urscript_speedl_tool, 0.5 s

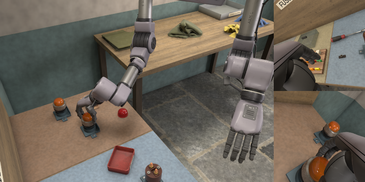R -220 745 785, 1 100 -1, -83 1 56, 52, tips 14 13 125, 24 80 125, 5 80 125, -12 43 56, -28 40 51. L 290 570 496, 0 100 0, 43 0 90, 96, tips 15 12 123, 26 -105 124, 5 -106 125, -16 -106 122, -40 -102 103. Base. Camera 819, 0 60 80, 100 0 0

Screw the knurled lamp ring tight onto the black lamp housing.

speedl(in_tool([0.000, -0.001, 0.000, 0.01, 0.01, 1.85]), a=5) # right
rq_move(155) # right
set_thumb([0.000, 0.000, 0.000]) # right
set_index([0.000, 0.000, 0.000]) # right
set_middle([0.000, 0.000, 0.000]) # right
set_ring([0.000, 0.000, 0.000]) # right
set_little([0.000, 0.000, 0.000]) # right
speedl(in_tool([0.000, 0.000, 0.000, 0.00, 0.00, 0.00]), a=5) # left
rq_move(0) # left
set_thumb([0.000, 0.000, 0.000]) # left
set_index([0.000, 0.000, 0.000]) # left
set_middle([0.000, 0.000, 0.000]) # left
set_ring([0.000, 0.000, 0.000]) # left
set_little([0.000, 0.000, 0.000]) # left
set_base([0.000, 0.000, 0.000])
